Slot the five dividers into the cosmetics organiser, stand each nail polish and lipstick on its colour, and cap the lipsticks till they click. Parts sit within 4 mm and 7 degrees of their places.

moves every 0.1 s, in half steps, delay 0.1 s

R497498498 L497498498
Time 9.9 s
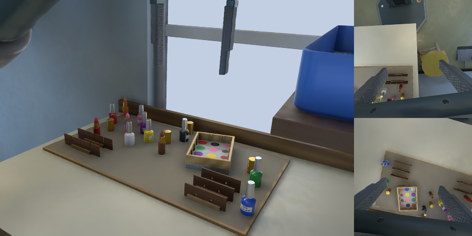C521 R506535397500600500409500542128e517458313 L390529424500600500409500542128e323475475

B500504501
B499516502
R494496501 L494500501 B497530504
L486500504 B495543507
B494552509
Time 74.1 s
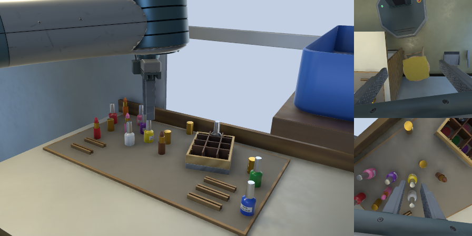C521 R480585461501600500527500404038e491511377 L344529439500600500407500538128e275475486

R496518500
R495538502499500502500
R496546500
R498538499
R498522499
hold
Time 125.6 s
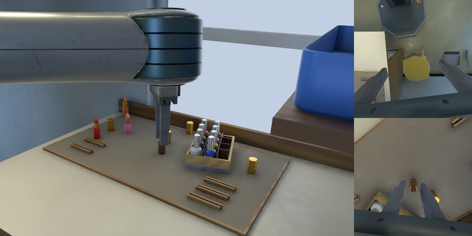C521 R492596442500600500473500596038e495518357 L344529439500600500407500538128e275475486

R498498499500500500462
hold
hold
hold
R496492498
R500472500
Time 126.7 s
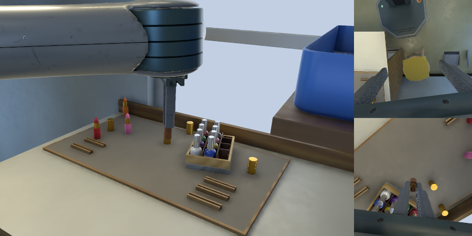C521 R499579442500600500478500598015e495513357 L344529439500600500407500538128e275475486

R607416496500514500500e495466522
R616430495499514497500
R623450494499514497500
R624474492499516497500
R608524494499518497500
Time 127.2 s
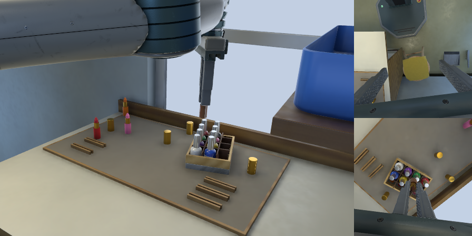C521 R528566441498600500490500599015e494508363 L344529439500600500407500538128e274475486

R584568494500518496500
R550588496500514496500
R523580497
R505552498501504498500
hold
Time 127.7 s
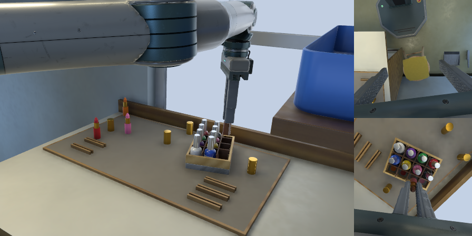C521 R537581441500600500498500600015e494514367 L344529439500600500407500538128e274475486

hold
hold
R498512499498500499500
R498530499
R498544499
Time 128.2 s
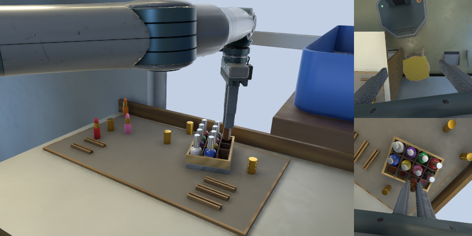C521 R537585441500600499498501600015e494515367 L344529439500600500407500538128e274475486

R496548498
R496538498
R496528498
hold
R498504499
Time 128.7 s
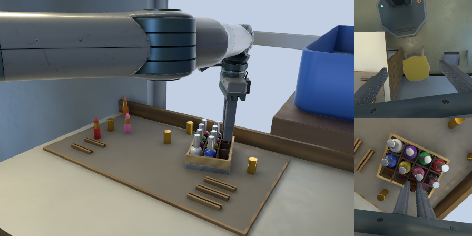C521 R537592441500600499498501600015e494519367 L344529439500600500407500538128e274475486

hold
hold
R498500499498500499510
R498500499498500499508
hold
hold
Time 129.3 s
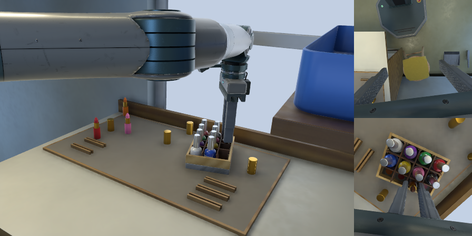C521 R537593441500600498498502600023e494519368 L344530439500600500407500538128e274475486

R496484498
R496462498503500499500
R494440499
R488424503503500499500
R466428513503498499515e499470497
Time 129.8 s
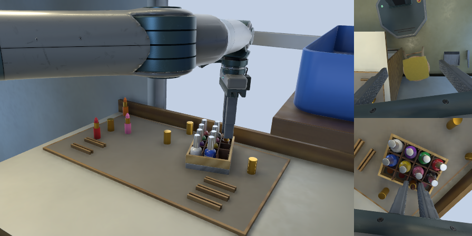C521 R537586441500600499498501600023e494516367 L344529439500600500407500538128e274475486

R434448529502494496500e499474502
R404472542500492496500e498484505
R390490549501488494500e497490512
R387498552501488494500
R387502552501486494500
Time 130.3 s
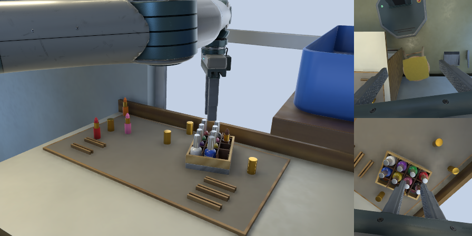C521 R520578449504600501493500600038e494512366 L344530439500600500407500538128e274475486

R384504553501488494500
R384508553502488495500
R385508551502490495500
R385508551502488496500
R387508552501488494500
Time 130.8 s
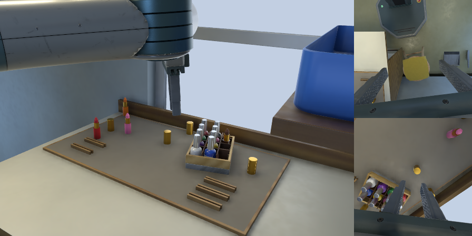C521 R493580461510599502483499599038e491512375 L344529439500600500407500538128e275475486

R387510552501488494500e477494566
R387512552501488494500
R387512550502488495500
R399516544502490496500
R418518535502492496500
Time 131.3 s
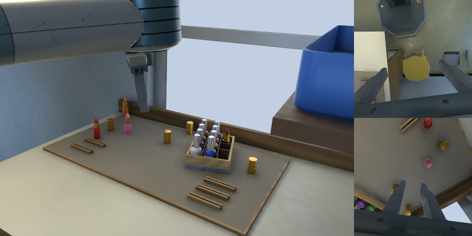C521 R471583472514599504475500597038e486511389 L344529439500600500407500538128e275475486

R445516524
R470508513
hold
hold
hold
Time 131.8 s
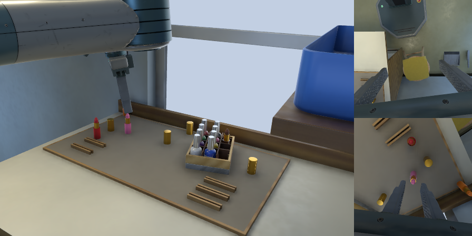C521 R462586476515599505472500596038e483512394 L344529439500600500407500538128e275475486

hold
hold
R499498497
R501498498
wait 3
R498522499
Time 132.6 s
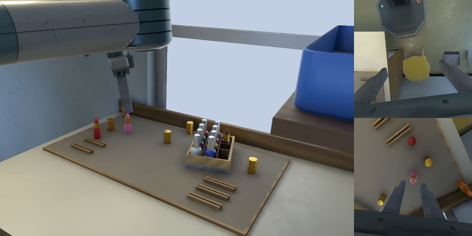C521 R463586476515599505472500596038e484512394 L344529439500600500407500538128e275475486

R498546499
R499556497
R499546497
R498526499500500500500
hold
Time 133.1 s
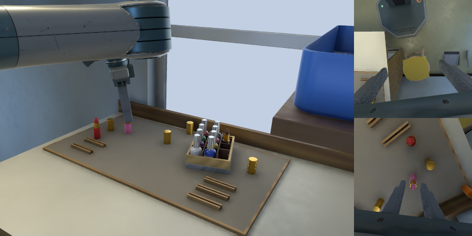C521 R463595476515599505472500596038e484517395 L344530439500600500407500538128e275475486

hold
hold
R499498497500500500462
hold
hold
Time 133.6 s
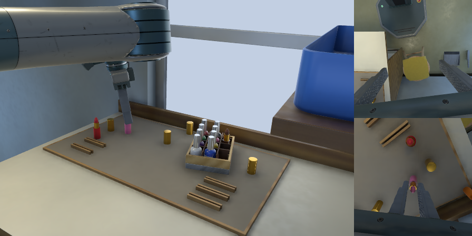C521 R463596476515599504473500596015e484517395 L344529439500600500407500538128e275475486

hold
R501486498
R506466496
R527446488
R558436478e515470467
R587436467e521472453
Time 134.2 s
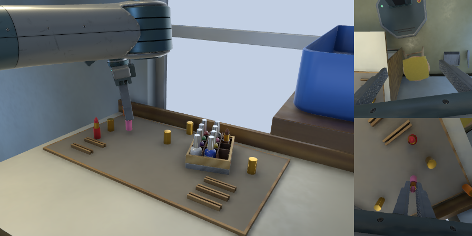C521 R466590475515599504473500596015e485514391 L343530439500600500407500538128e275475486

R605444462e523476445
R613454459
R616458458
R616458458
R616458458
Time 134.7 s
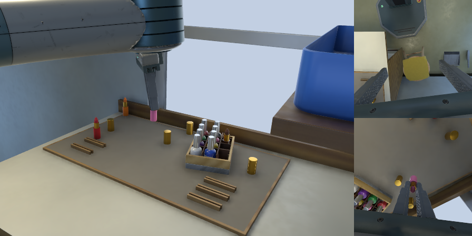C521 R492578466514599504472500596015e490510378 L344529439500600500407500538128e275475486

R616460458
R616460458
R616458458
R614458457
R616466458e500488489
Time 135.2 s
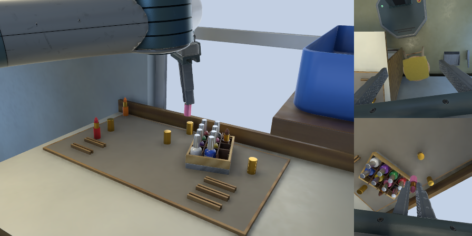C521 R515571458514599504472500596015e492509370 L344529439500600500407500538128e275475486

R616478458
R602506463
R577544471
R548570482
R522572490
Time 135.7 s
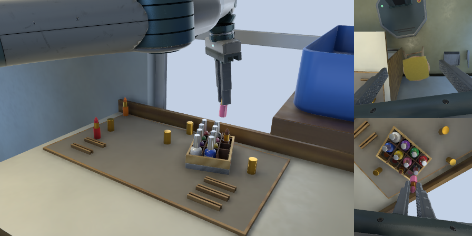C521 R538574450514599504473500596015e493510370 L344529439500600500407500538128e274475486

R506554496
hold
R496508498
hold
hold
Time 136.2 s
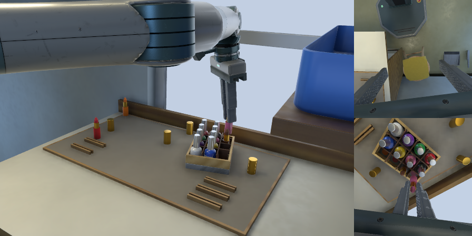C521 R539581450515599504473500596015e493514369 L344529439500600500407500538128e274475486

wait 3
R496496500
hold
hold
R496496498
hold
hold
R498512499
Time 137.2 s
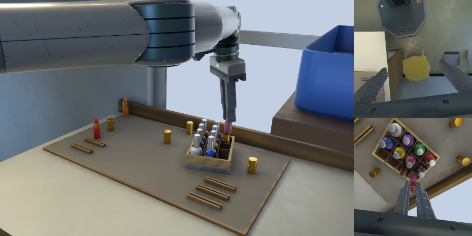C521 R539581450515599504473500596015e493514369 L344529439500600500407500538128e274475486

R498528499498500499500
R498544499
R498546499
R497538497
R496526498
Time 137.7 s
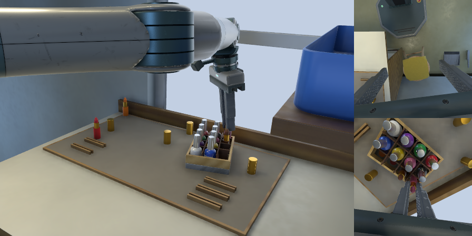C521 R539590450515599503473501596015e493517370 L344530439500600500407500538128e274475486

R496514498
hold
hold
hold
R498500499500500500510
R498500499500500500508
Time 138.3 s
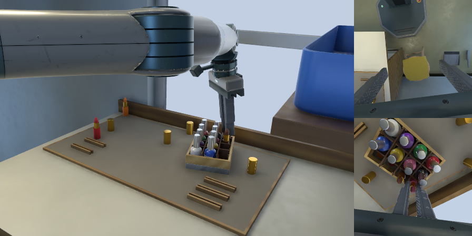C521 R539592450515599503473501596017e493518370 L344529439500600500407500538128e275475486

hold
hold
R496482498
R496460498502500501500
R494434499
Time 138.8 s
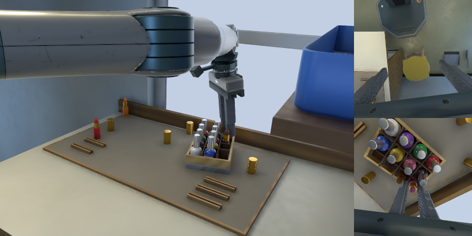C521 R539591450515599503473501596023e493517370 L344529439500600500407500538128e274475486

R487416501
R459422503499500502515
R421444510e500472496
R388470515498500504500e500478491
R371490518499500506500
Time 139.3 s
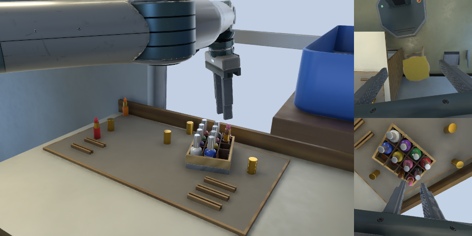C521 R531577451514599504473500596038e493511367 L344529439500600500407500538128e274475486

R365500518499500508500
R365504518499500508500
R365508518499500508500
R364510520499500508500
R364512520497500507500
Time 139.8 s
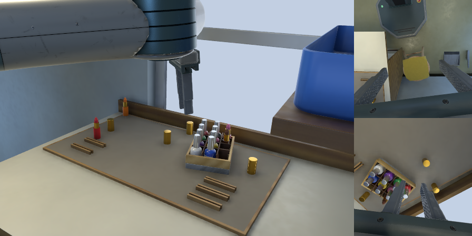C521 R502577455510599503473500596038e493511368 L344529439500600500407500538128e275475486

R364512520497500507500
R365512518497500507500e488500547
R365512518499500508500e486494546
R365510518499500508500e483496552
R365512518499500508500
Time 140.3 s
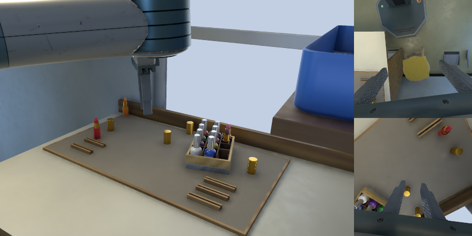C521 R473581459506600501473500596038e491510377 L344530439500600500407500538128e275475486

R366512519499500508500
R368516519499500508500
R381516516
R402520513
R433516507
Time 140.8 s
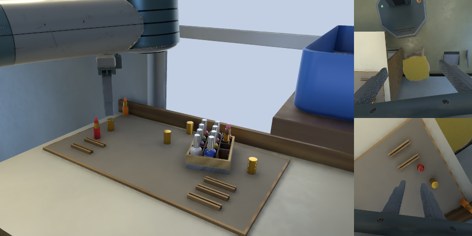C521 R444585464501600500473500596038e486512390 L343529439500600500407500538128e275475486

R463508503
hold
hold
hold
hold
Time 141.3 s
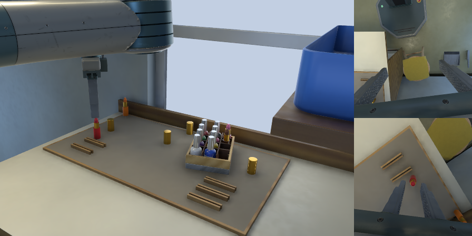C521 R439586464500600500473500596038e484513392 L343529439500600500407500538128e275475486

hold
hold
R501500498
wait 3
R500522500e498506505
R500546500
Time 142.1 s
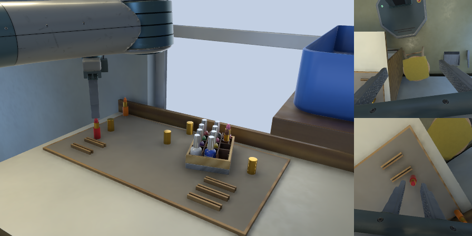C521 R440586464500600500473500596038e485513392 L344529439500600500407500538128e275475486

R500554500
R498546499
R498526499500500500500
hold
hold
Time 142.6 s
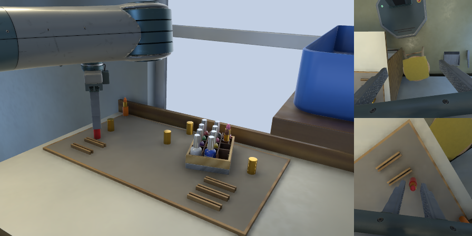C521 R440596465500600500473500596038e484517393 L344529439500600500407500538128e275475486

hold
R498498499500500500462
hold
hold
hold
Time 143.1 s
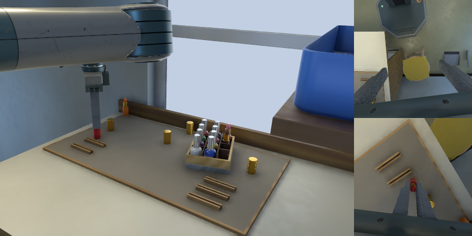C521 R440596465500600500473500596015e484517393 L344529439500600500407500538128e275475486

R503486497
R512466492
R538448484500504500500
R571442473500506500500
R601444462500510500500
R616452456500510500500e529480421
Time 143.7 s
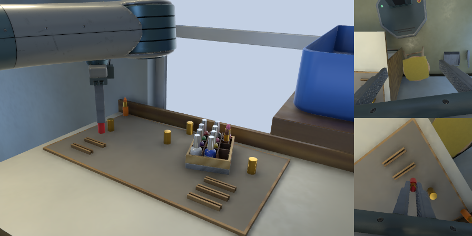C521 R448588462500600500475500597015e488513384 L343529439500600500407500538128e275475486

R622458454500510500500
R624460455500508500500
R624462455498508499500
R624462455499508497500
R624462455499508497500
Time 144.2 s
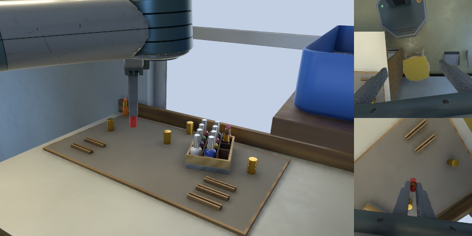C521 R476579452499600500482500598015e493511367 L344529439500600500407500538128e275475486

R624462455501508498500e509490451
R624460455501510498500
R624460455501510498500
R622462454499508497500
R622462454499508497500
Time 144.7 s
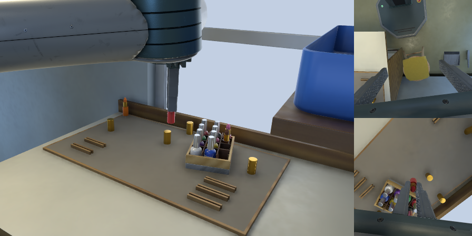C521 R503571443499600500488499599015e495510357 L344529439500600500407500538128e275475486

R624468455499510497500
R624478453499510497500
R611508458499510497500
R585550468499510497500e500512509
R552576482499508497500
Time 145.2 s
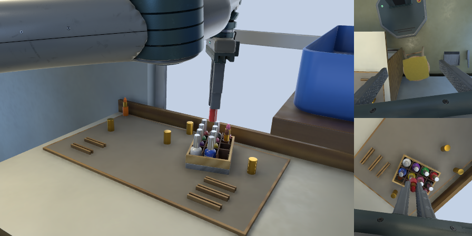C521 R530568433499600500495500600015e495510356 L344529439500600500407500538128e274475486

R524580491
R506560496501502498500
hold
R496510498
hold
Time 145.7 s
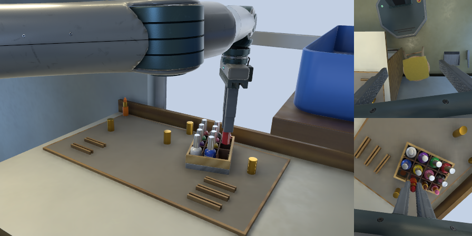C521 R535582431500600500498500600015e496514356 L344529439500600500407500538128e274475486

hold
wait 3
R496494498
hold
hold
hold
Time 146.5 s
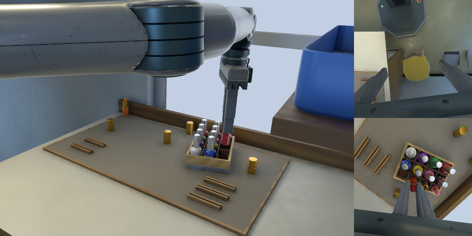C521 R535582432500600500498500600015e495514356 L344529439500600500407500538128e274475486

R496512498
R496528498
R496544498
R498548499
R498540499
R498528499
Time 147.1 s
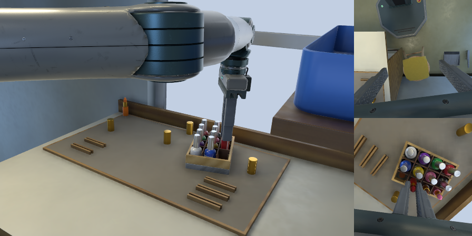C521 R535589432500600500498500600015e496517356 L344529439500600500407500538128e274475486

hold
R496504498501500498500
hold
hold
hold
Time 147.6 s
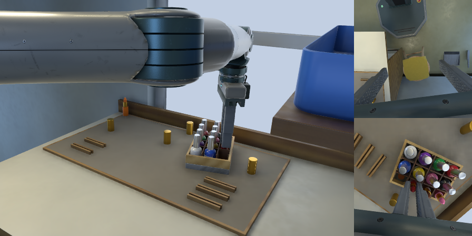C521 R535592432501600500498500600015e496518355 L343529439500600500407500538128e274475486

R498500499500500500510
R498500499500500500508
hold
hold
R496492498
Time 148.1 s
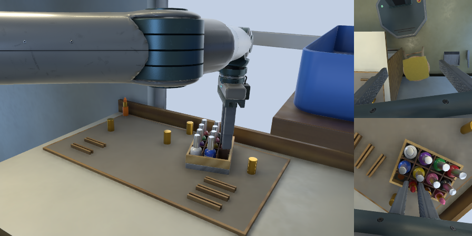C521 R535593432500600500498500600023e496518355 L344530439500600500407500538128e274475486

R496472498
R496446498
R497418501500498500500
R491404505501496498515
R470414528501490494500
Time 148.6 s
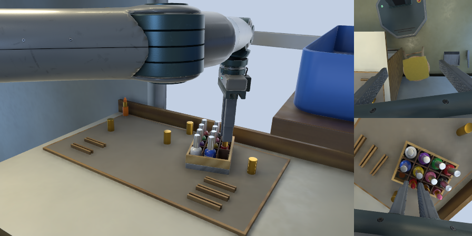C521 R534581432501600501497499600027e496514355 L344529439500600500407500538128e274475486

R445434554501482487500
R430460572506474483500
R425480578510468478500e496484518
R420494585513464477500e496492523
R415502591514462478500e495494531
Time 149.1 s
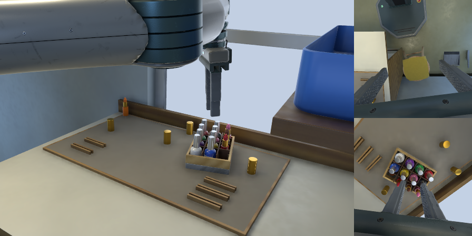C521 R523573445512599505481497598038e495510358 L344530439500600500407500538128e274475486

R409506595514464480500
R407510598513466482500
R405510600513468482500
R403512599513468482500
R404512597513468482500
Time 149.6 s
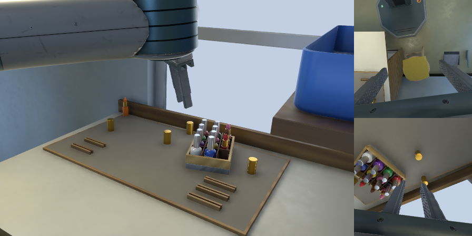C521 R503575466524595519455493589038e493510369 L344529439500600500407500538128e275475486

R404510597513468482500
R403510599513470482500
R403510599513470482500e471502579
R402510601515468482500
R403510599515466482500
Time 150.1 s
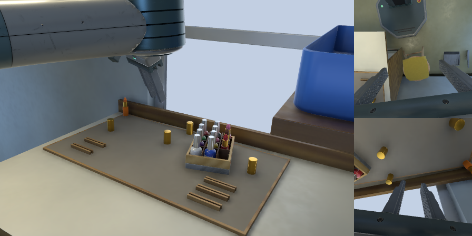C521 R482578488531589534435494575038e487511386 L344530439500600500407500538128e275475486

R406510596514464480500
R409512590514464478500
R415514587514466480500
R420514580513470482500
R432516568510478487500
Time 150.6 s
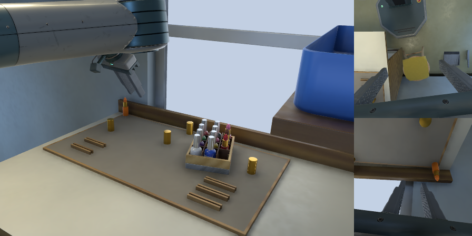C521 R461581510532579552416499554038e479515401 L343529439500600500407500538128e275475486

R443518553
R466512531505494498500
R483504514
hold
hold
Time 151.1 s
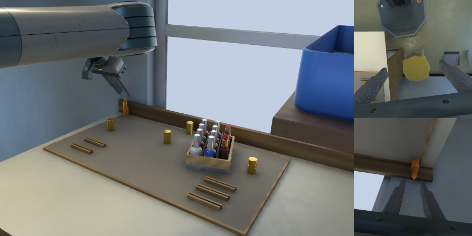C521 R454584518531576556413500549038e475517407 L343530439500600500407500538128e275475486

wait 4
R499498497
hold
hold
R501522498
R503546499
R503556499
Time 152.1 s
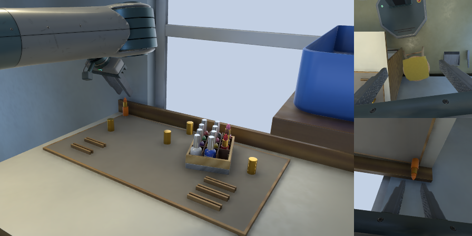C521 R454586517531576556413500549038e476519407 L343529439500600500407500538128e275475486

R500546500
R498526499500500500500
R499510497
hold
R499498497500500500462
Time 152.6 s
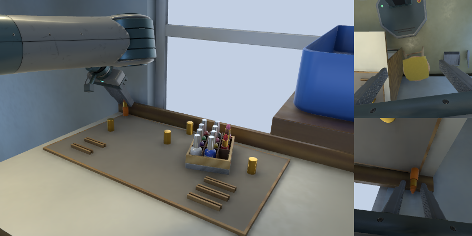C521 R455594518531577556413500549038e475523408 L343529439500600500407500538128e275475486

hold
hold
hold
R499494497
R504478491500504500500
R515458481500508500500
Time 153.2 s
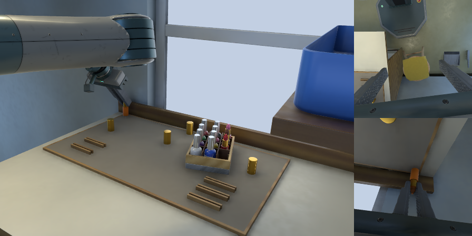C521 R455593517531577556413500549014e475522407 L343530439500600500407500538128e275475486

R535446457500516500500
R557444432500524500500
R573452410500530500500
R581460403500530500500
R585464400498530499500
